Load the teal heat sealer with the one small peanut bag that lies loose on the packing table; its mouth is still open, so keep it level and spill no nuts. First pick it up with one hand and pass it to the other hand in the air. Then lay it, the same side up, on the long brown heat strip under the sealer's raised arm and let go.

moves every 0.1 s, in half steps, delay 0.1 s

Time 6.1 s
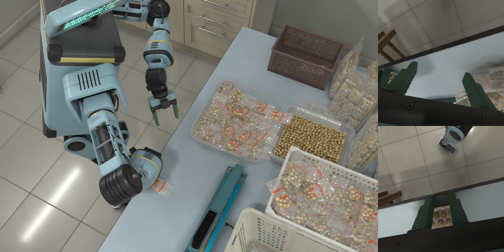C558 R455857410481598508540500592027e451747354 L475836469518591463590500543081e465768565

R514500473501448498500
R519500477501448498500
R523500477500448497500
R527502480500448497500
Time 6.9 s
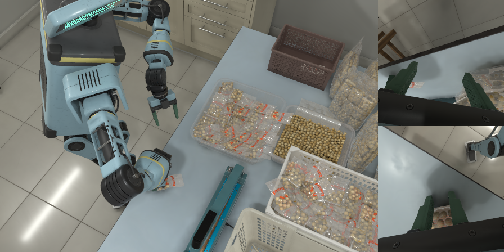C558 R465857401483598493463500593027e452749354 L475836469518591463590500543081e465768565

R538502498501448498500
R539502503500448497500
R539500508501448498500
R541500512501446498500
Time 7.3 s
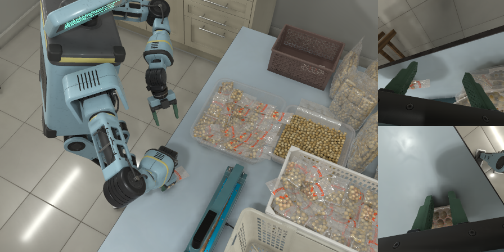C558 R474857401487598488430500572027e453754355 L475836469518591463590500543081e465768565

R540502519501446498500
R539500525502448497500
R538500530504450498500
R531500529501456498500
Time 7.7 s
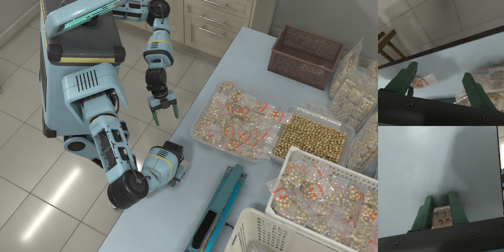C558 R481856406493599486410500543027e454760356 L475836469518591463590500543081e465768565

R521500525501466498500
R512500514501482498500
hold
R500500500500500500500
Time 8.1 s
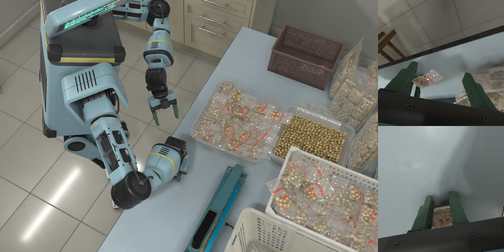C558 R485857410497599485403500524027e455766358 L475836469518591463590500543081e465768565

hold
R500500503500498500500
R506502512502490501500
R511502523502478501500
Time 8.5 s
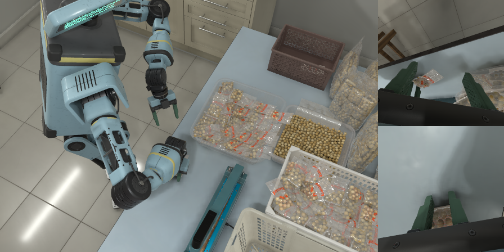C558 R485857410497599485403500522027e455766358 L475836469518591463590500543081e465768565

R516502536502468501500e516530516
R518502547503462500500
R516500550501462498500
R510500551503462500500
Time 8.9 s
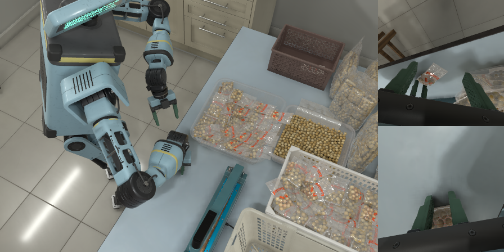C558 R489857418500599486400500498027e458772361 L475836469518591463590500543081e465768565

R507500552503464500500
R502500553503468500500
R497500552503470500500
R496500551502472501500
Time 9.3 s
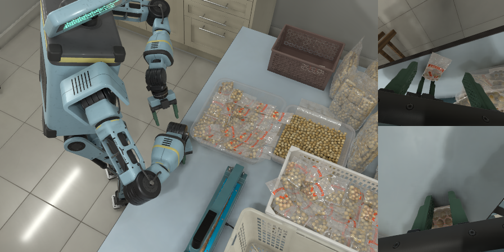C558 R490857430503599488404500472027e461780366 L475836469518591463590500543081e465768565

R494500547502476501500
R492500539502482501500
R494502523502490501500
hold
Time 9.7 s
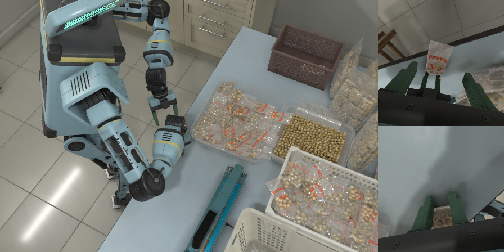C558 R489857439504599490410499457027e464787371 L475836469518591463590500543081e465768565

R500500500
hold
R502498497500502500509 L500502500
R508486486501508498500 L502506494
R511474474501518498512 L504512488
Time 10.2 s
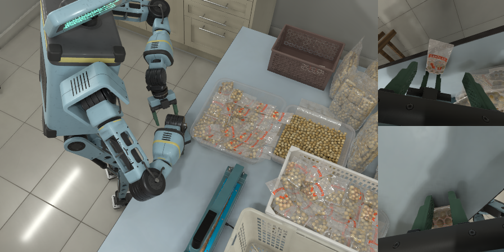C558 R489857439504599490410499457032e464787372 L475836469518591463590500543081e465768565

R509468467497534498500 L508520479498500499500
R504466463490550497504 L510528473
R499470467484560498500 L510534468497500498500
R493476473480562500504 L512536467
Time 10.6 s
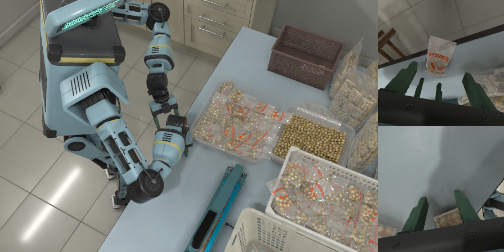C558 R490850433503599487402501480048e463782368 L477841465518591462590500543081e464771561

R490480476479562502500 L512534467497500498500
R493480475479562502506 L512532467497500498497
R498478479483564503500 L510530473
R500478483489566505507 L507526480
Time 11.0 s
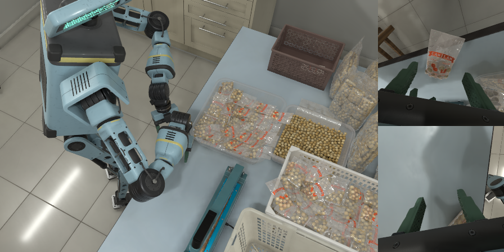C558 R488845426491596472406501533058e465784370 L479849457519590460590500543078e463777552

R504480491498566503500 L506520485
R511482495504564498506e496478485 L504518488
R512480497505564493500 L504518491
R513480499506566492507 L506518492498500499496
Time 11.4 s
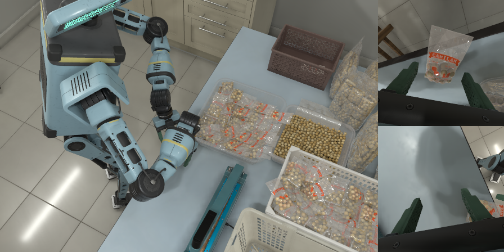C558 R490840424479596480432501574071e464780367 L481854454519590460590500543078e462780548

R512482501506564492500 L503518492
R513482499503560492500 L503518492
R510486500502548494500 L503516492
R507490500502532494500 L505514493
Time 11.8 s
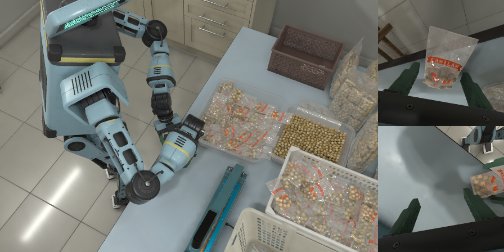C558 R492837424478597492468501595078e462776364 L481857452520589459590499543074e461781547

R503496500501516498500
R501498498500506500503 L501504498
L501504498500500500497
hold
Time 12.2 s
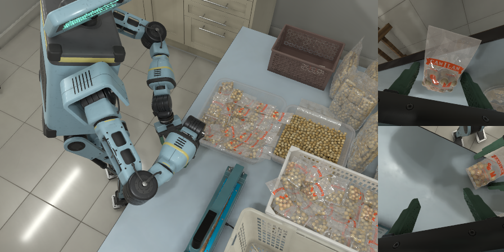C558 R493835424479598496484501599081e461774363 L482858452520589459590500543074e460782545

hold
hold
L501504498500498500497
hold
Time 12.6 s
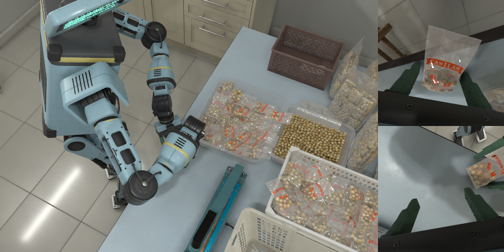C558 R493835424479598496484501599081e461774363 L482858452520589459590500543071e460782545

L501504498500500500500
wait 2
R501498506500510507500 L502506497500500500478
R501496508500522517500 L501508496499500502467
R502494511500536527500
R500492514500548534500 L496508495499500502490
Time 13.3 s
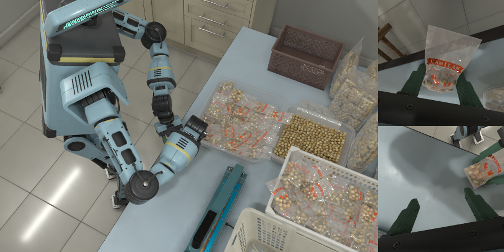C558 R493835425473596498491500600081e462776364 L482858452520589459590500543046e460782545

R498490516504552540500 L493508493499500502490
R498488516508554540500 L493506493
R498488516512554538500 L495494494
R498488516516554536503 L495476494499502502500
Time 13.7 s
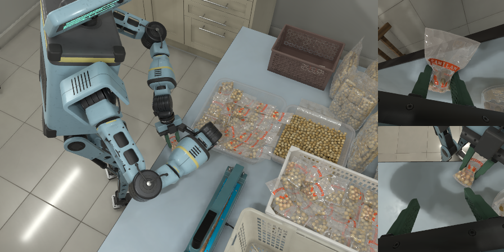C558 R493832429448583520534499594081e463781367 L482858452520589459590500544032e460782545

R498488516519556536500 L501448498502504501500
R497488518521556532500 L504430505506506502500
R497490518525554530500 L507422507509510504500
R498490516529554528500 L510424507511512505500
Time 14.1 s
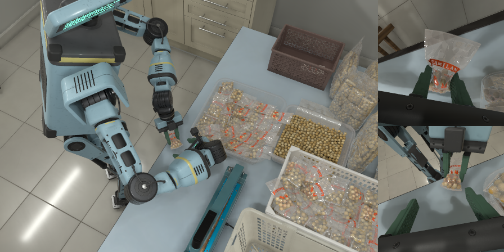C558 R492830433443566550565500576084e459780365 L482849452518590460591500541031e463776546

R498490516533554523500 L508440506509512504500
R497490518532552518500 L505460503508508503500
R492498529525540513500 L503480502
R488506541516524509500 L502492501502502501500
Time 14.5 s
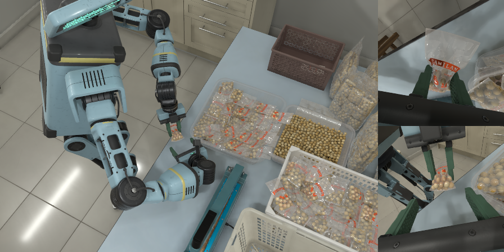C558 R492827436460541582590499544084e450776359 L484836453513593466594500534031e466766546

R486512544509512504500
R485512541
R490510525
hold
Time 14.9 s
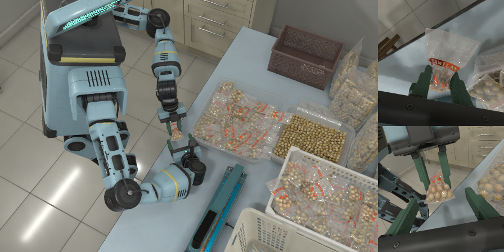C558 R489830445469532589594500533084e446780359 L484835453512593466594500533031e466765546

hold
hold
hold
hold
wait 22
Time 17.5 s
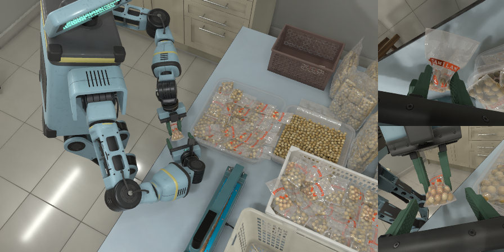C558 R489830446469532589594500533084e446780359 L484835453512593466594500533031e466765546

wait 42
R495502507500500500493
R491506513502500501486
R488508516
R491506516
R496504509
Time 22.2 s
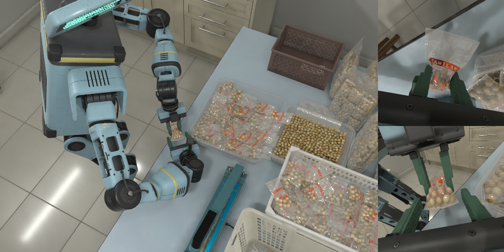C558 R487831449468531589594500533070e446783360 L484835453512593466594500533031e466765546

hold
hold
R498500499500500500466
hold
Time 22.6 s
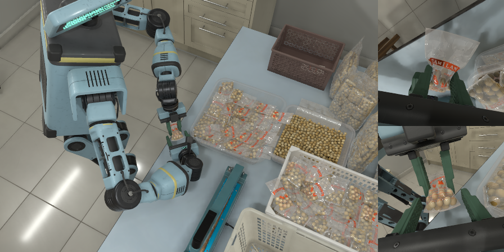C558 R486832450468532589594500533070e446783360 L484835453512593466594500533031e466765546

hold
hold
L500500500500500500497
L500500500500500500509
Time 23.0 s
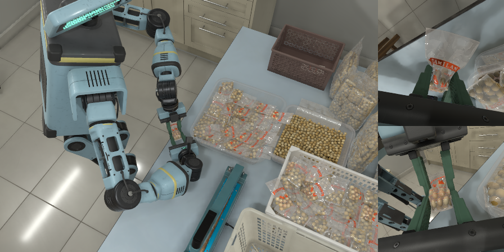C558 R486832449468531589594500533036e446783360 L484835453512593466594500533030e466765546

R500500500500500500492
hold
hold
hold
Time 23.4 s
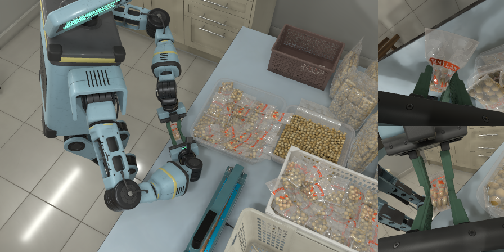C558 R486832449468531589594500533029e446783360 L484835453512593466594500533030e466765546

L500500500500500500540
L500500500500500500540
L500500500500500500532
hold
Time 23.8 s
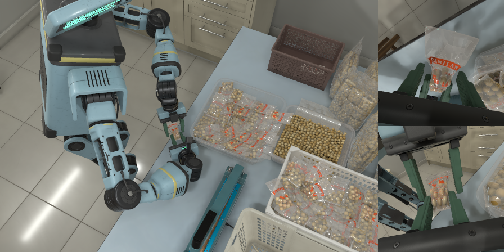C558 R486832449468532589594500533029e446783360 L484835453512593466594500533065e466765546

hold
hold
L499494502
L497476508
R503498492 L495456521500500500504
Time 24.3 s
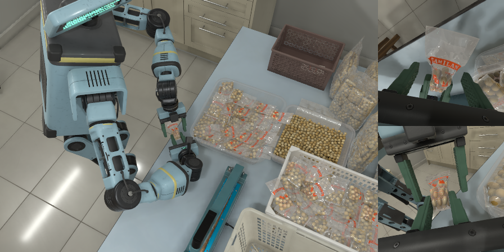C558 R486832449468532589594500533029e446783360 L484834453512593466594500533076e466765546

R506496475502502501500 L490436535502496501500
R510496451502508501500 L488426551504492501500
R516494423502516501500 L488432565508490503500
R516494413502522501500 L487444570509486504500
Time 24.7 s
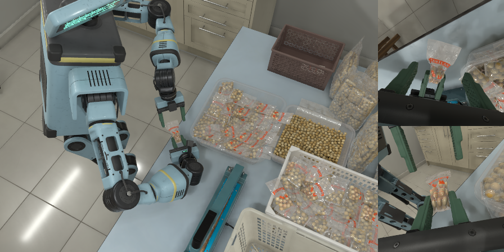C558 R488831444471531591595500531028e445779358 L483822460513594468593500536080e468757554

R511496427500524500500e462462478 L489456561507486505500
R505496445500526500500e442492485 L491466550507490505500
R503498451500526500500e427514492 L492470546508492503500
R505496442500532500500e407530500 L490462555508488503500
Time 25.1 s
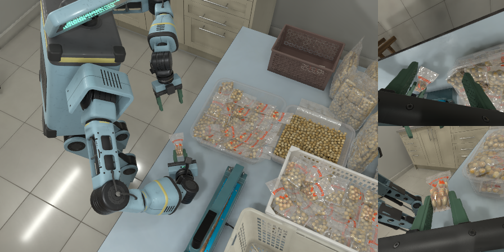C558 R490830428487530594599500513028e436771353 L480812474513596474590500544080e467749564

R506496426498540499500e381544511 L488452568508484506500
R506496416498546499500e387536517 L489454563508486506500
R507496414497546500500e405514516 L492466549507490505500
R510498414499546502500e418518522 L496482529
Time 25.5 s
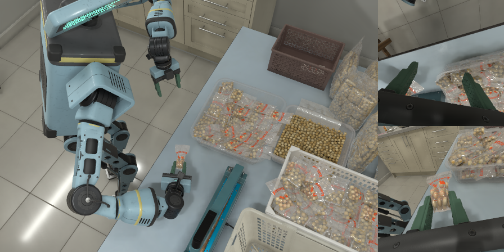C558 R491829412515531594599499485028e414778355 L478802487512597481585500553080e465742574

R512500415500546500500e423524529
R515502417500546500500e436520528
R518504417499546502500e449512523
R519502418500546500500
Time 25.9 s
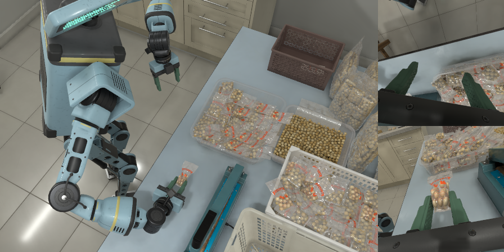C558 R493829393545532583588500452028e398782360 L478800490511598482584500555080e464740577

R521504419498548499500e459524530
R522504417498548499500e468530531
R522504417500546500500
R523506420500546500500
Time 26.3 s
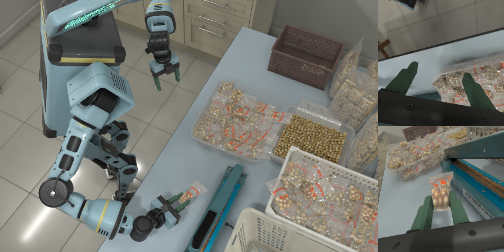C558 R497829375571533562566500424028e389786366 L478800490511598482584500555080e464740577

R521506422500546500500
R516504436500538500500
R512502452498528499500
R507502473498516499500
